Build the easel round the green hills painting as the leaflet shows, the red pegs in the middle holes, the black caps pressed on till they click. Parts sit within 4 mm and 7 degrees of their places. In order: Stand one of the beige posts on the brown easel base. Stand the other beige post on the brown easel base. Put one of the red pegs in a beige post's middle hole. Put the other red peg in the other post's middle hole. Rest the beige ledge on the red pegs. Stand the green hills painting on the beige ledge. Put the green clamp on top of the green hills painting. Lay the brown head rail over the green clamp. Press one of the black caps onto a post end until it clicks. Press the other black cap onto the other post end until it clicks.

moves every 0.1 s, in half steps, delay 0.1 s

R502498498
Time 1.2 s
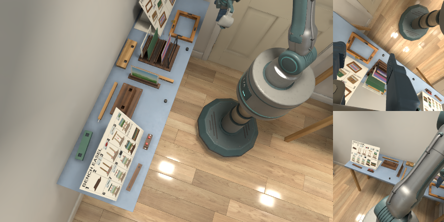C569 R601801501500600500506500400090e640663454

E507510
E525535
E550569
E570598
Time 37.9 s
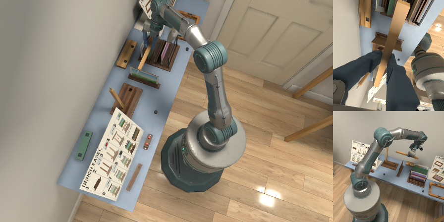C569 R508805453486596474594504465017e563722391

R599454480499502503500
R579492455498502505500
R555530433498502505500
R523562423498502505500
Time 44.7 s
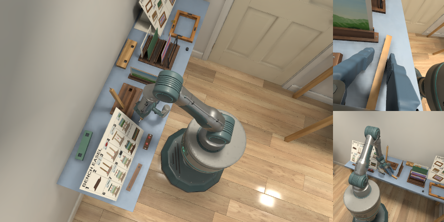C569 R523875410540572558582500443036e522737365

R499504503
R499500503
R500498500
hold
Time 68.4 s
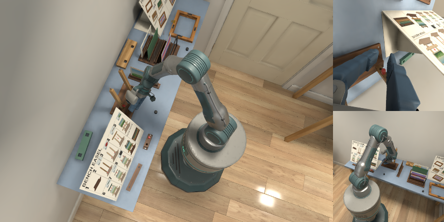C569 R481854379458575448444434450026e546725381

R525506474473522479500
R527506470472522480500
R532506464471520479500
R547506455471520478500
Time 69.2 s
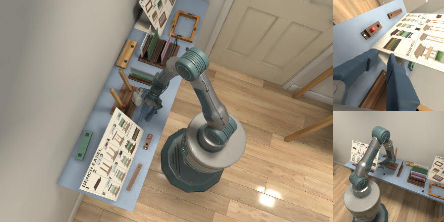C569 R496857365461563433417445497026e546727385

R536496462472520476500
R525496471471518475500
R519494477472518476500
R515494477473518476500
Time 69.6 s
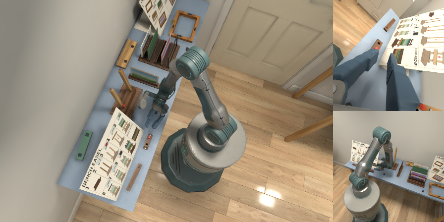C569 R504857356461556427410461518026e546728387

R511496478472518476500
R507500481473518476500
R505504482473516475500
R501512480475514477500
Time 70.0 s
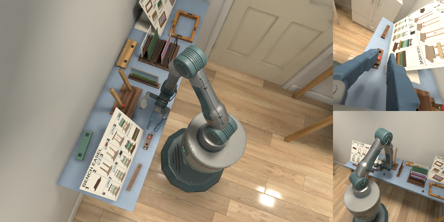C569 R506857352460549422408482536026e544732391

R498520478479512481500
R499518484486508489500
hold
R504498498500500500500
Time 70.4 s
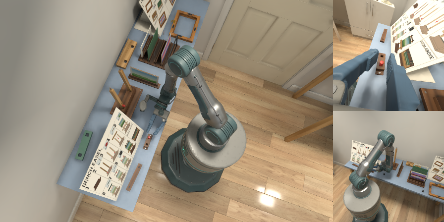C569 R505860349460542419410500545026e539738395

hold
hold
R496518482
R491536469
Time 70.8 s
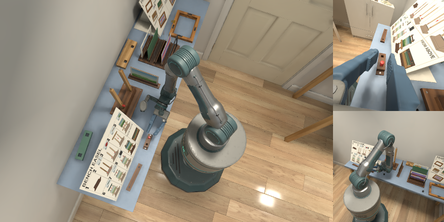C569 R506860349460542419411500545026e538739395

R488544466
R491536478
R499526485
R504514489500500500492
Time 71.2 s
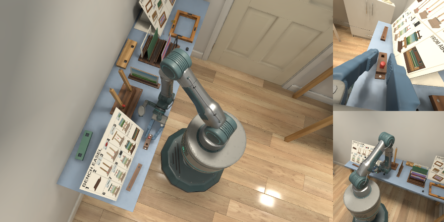C569 R503868344460542419410500544026e531746395

R505506493
hold
hold
hold
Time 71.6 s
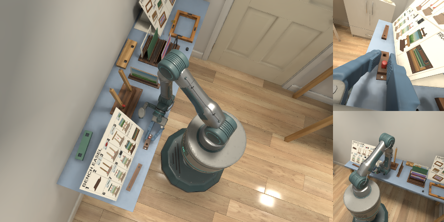C569 R504870342460542419410501544018e530748395

R502498499500500500488
hold
hold
hold
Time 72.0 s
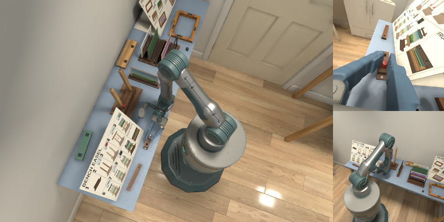C569 R504870342460542419410501544012e530748395

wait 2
R502488499
R504478498
R504472498
R503474496
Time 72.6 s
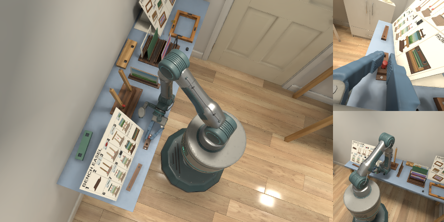C569 R504868342460542419410500545012e531745394

R503472496
R502468499
R500458504504496503500
R500454509508494507500
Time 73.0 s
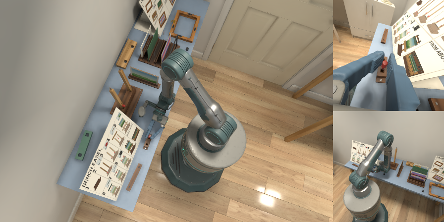C569 R504863342460542419410501545012e534741392

R497462517515488513500
R498480527522484517500
R496494535527480521500
R495500538528478521500
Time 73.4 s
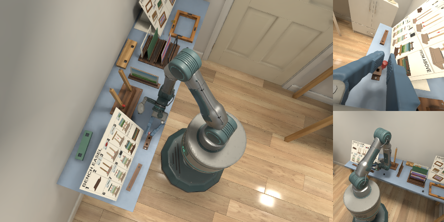C569 R503856346462547420408490537012e540732387

R493502539528478522500
R493504540527480521500
R493504541528480521500
R494504544529478520500
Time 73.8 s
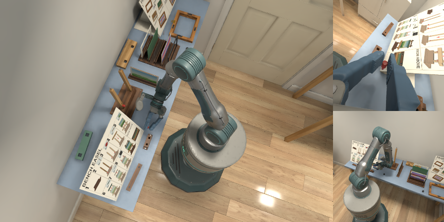C569 R502857354466556425407470520012e543729386

R492506547528478520500
R490506549528480517500
R489504551527480519500
R488500554529478519500
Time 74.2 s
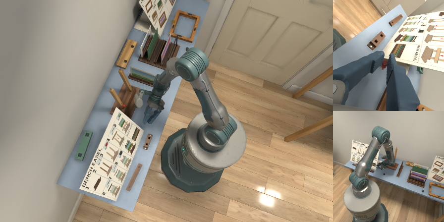C569 R500859364469566431410456499012e546727385

R485498562529478518500
R483496568530478516500
R488498563530478516500
R494498556530478517500
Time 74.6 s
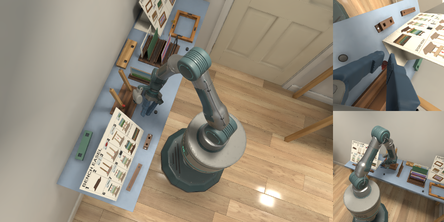C569 R496859378470575442420447473012e549726385

R499498550530478516500
R499496550531476516500
R496496549530476514500
R496496550529476513500
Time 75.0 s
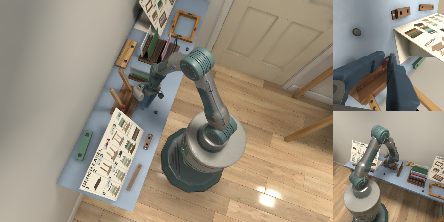C569 R496859387469582452431446452012e551724384

R494494552530476512500
R493492554531476512500
R488492556530476511500
R482492555529476510500
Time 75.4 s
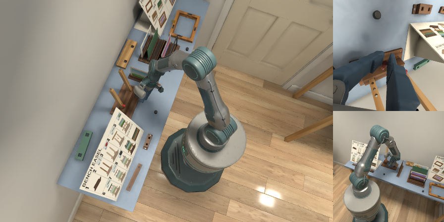C569 R494858398469588463446452431012e552723383

R472494550526478508500
R468496543519484507500
R476498526512492504500
R491498509
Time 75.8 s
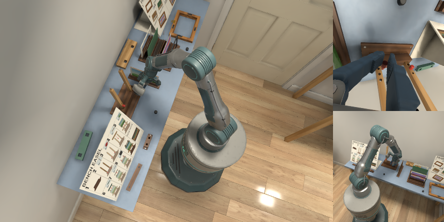C569 R489858408469591474460462417012e551723384

hold
hold
hold
R500498500
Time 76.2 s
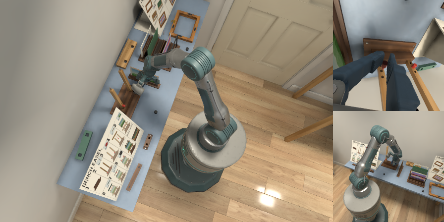C569 R488858410468592476461464415012e551724384

R496500500502500504500
R492502502501500506500
R492502502
R492500502
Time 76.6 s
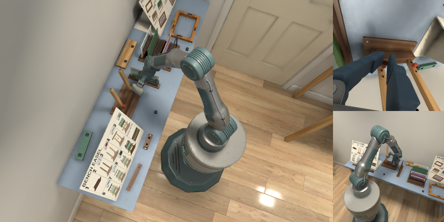C569 R486858410466591476462463415012e551724384

R492500502
R491500500
R490500503
R490500503
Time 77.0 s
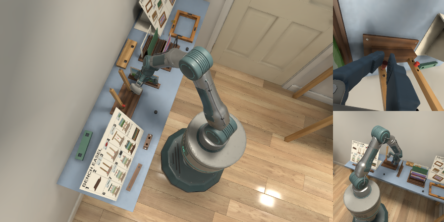C569 R484859411466591476462463415012e549725385

R490500503
R491500500
R491500500
R492500502
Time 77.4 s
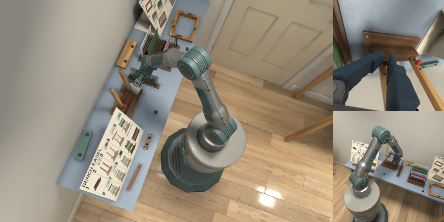C569 R482859412465591476462463415012e548726386

R490500503
R492500502
R496498500
hold
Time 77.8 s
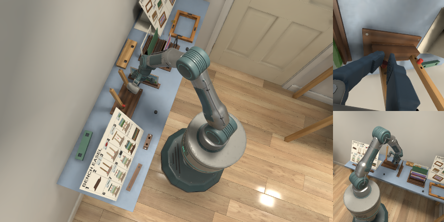C569 R481860412466591476462463415012e547727386

hold
R499498498
R501498497500500500514
hold
hold
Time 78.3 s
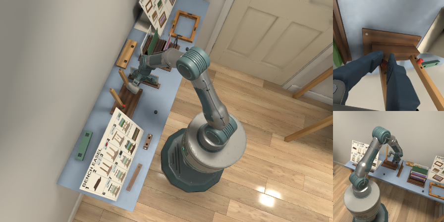C569 R480860412466591476462463415024e547727386

hold
hold
R503496496
R504494495
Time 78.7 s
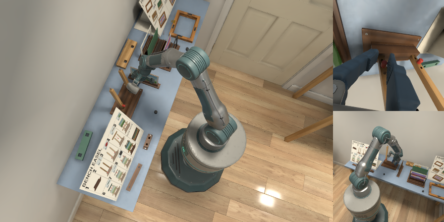C569 R480860412466591476462463415026e547727386

R513484495
R524474498500500500481
R533464514502500499500
R531460536504498498500
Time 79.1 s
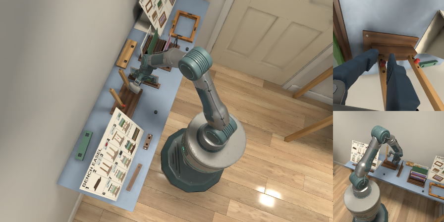C569 R484856413466591476462463415026e550724385

R523456567510494497500
R514454590513492495500
R517440593517490493500
R521432588520492490500
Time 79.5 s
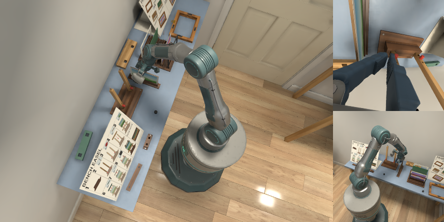C569 R487848426469593481465470412005e554723386

R513434591525494486500
R497452599527494486500
R473478607527496487500
R457500605525498488500
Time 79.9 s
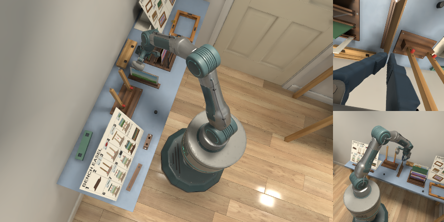C569 R488837446477597495468487406005e556723387

R445518599524500489500
R439530592525500491500
R434540586523502494500
R432546580523502494500
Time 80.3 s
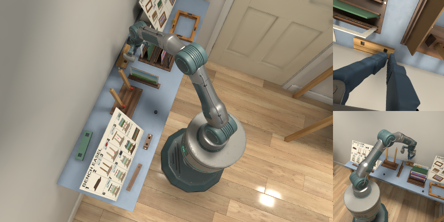C569 R477841466485598510467504406005e546733395

R433554571522502497500
R438560561520500498500
R453558543517500501500
R466552526511500501500
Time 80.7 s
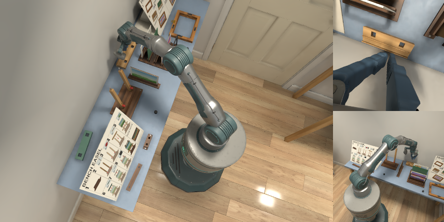C569 R465852480488597522467517407005e535749402

R484530509507500502500
R494512502
hold
hold
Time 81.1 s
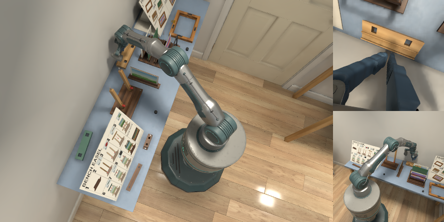C569 R462858482488596526467521408005e531756404

hold
R500518500
R500538500
R501550502
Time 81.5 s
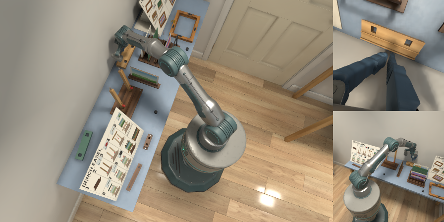C569 R461860483487596526467521408005e531756404

R503544501
R502536499
R501528497
R501520497
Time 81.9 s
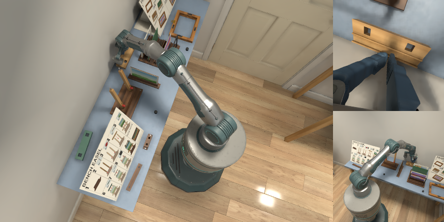C569 R461870483488596526467521408005e529762407

R502514499
hold
hold
hold
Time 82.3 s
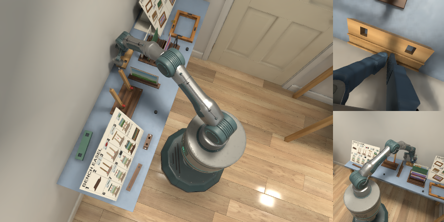C569 R461873483487596526467521408005e528764407

R503498497
hold
R501498497
R501500497
R501502497
R503504497
R506504492
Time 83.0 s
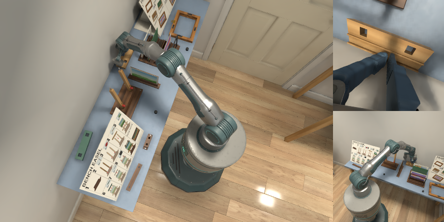C569 R461873483487596526467521408005e528764407

R507504483
R515504473
R517504466
R520504462
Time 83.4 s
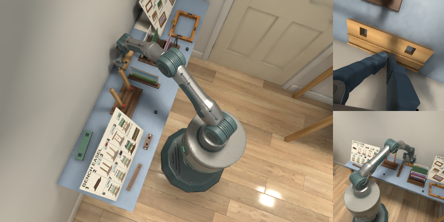C569 R463873480487595527467521408005e529761406

R521504460
R519504465
R515504472
R507504483
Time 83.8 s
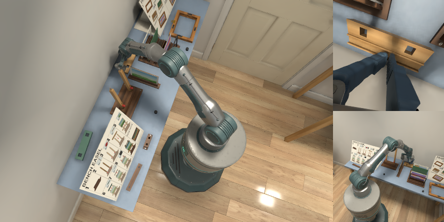C569 R466873474487595527467521408005e530755403

hold
hold
R505488494
R505472494
R501450497
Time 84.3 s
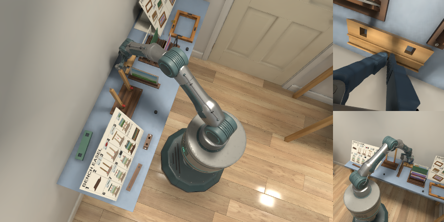C569 R466873473487596526467521408005e530754402

R502436501499496498540
R502416506499490496540
R503402510500484492540
R508398506499474490540
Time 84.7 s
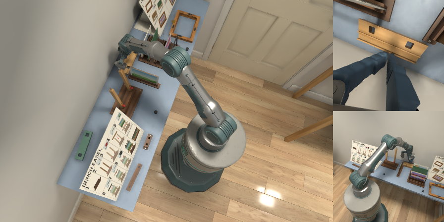C569 R466861473488596526470521407009e533749400

R514412499499468488540
R521440490497464486530
R524472483496462486500
R529502476497462486500
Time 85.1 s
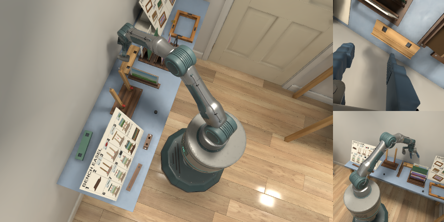C569 R468844473490597523491522403078e537742397

R532520474498462488500
R532534472497462488500
R532538474495462489500
R530540476494462489500
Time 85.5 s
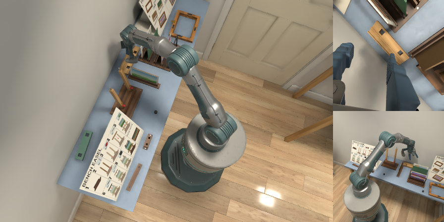C569 R474847469493598518520520404078e539740397

R529536479494462490500
R523532483494462492500
R520528489495462491500
R514520494496462491500
